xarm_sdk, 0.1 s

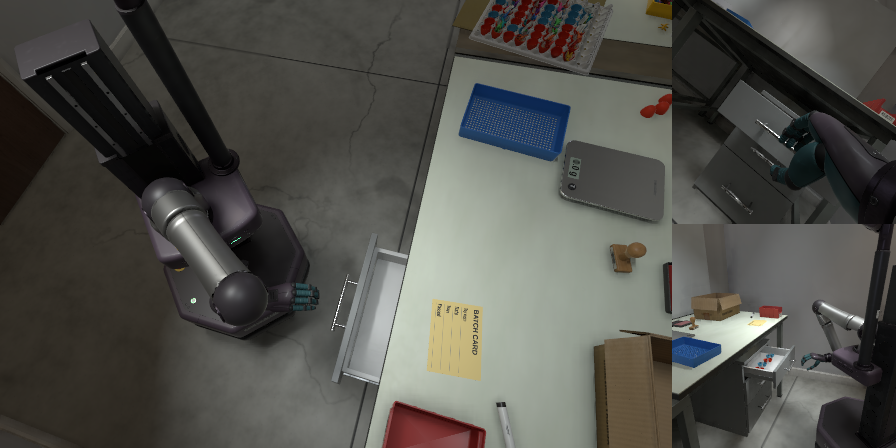R 344 194 209, 30 64 -71, 30 64 71, 36, tips 15 21 124, 21 73 125, 4 72 125, -12 73 122, -28 75 109. Camera 648 192 1278, -39 15 -91, 48 88 -6
arm.set_servo_cartesian([344.4, 193.9, 209.3, 135.0, 0.0, 154.8])
arm.set_gripper_position(321)
arm.move_thumb(14.6, 21.2, 124.3)
arm.move_index(21.0, 72.6, 125.1)
arm.move_middle(4.2, 72.3, 124.9)
arm.move_ring(-12.2, 73.1, 121.6)
arm.move_little(-27.6, 75.3, 109.4)

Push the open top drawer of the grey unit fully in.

arm.set_servo_cartesian([343.7, 193.5, 185.9, 135.0, 0.0, 154.8])
arm.move_thumb(15.4, 21.1, 123.8)
arm.move_index(20.9, 72.8, 125.1)
arm.move_middle(4.2, 72.5, 125.0)
arm.move_ring(-12.2, 73.4, 121.6)
arm.move_little(-27.5, 76.0, 109.4)
